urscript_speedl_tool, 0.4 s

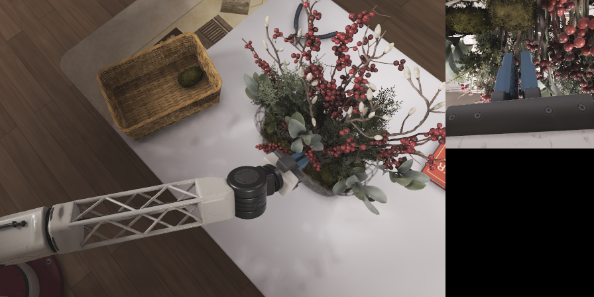R 155 894 279, 76 39 52, -60 11 79, 8. Camera 1124, -5 94 33, 100 5 0

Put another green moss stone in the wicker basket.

speedl(in_tool([0.010, 0.007, 0.010, 0.00, 0.00, 0.00]), a=5)
rq_move(255)
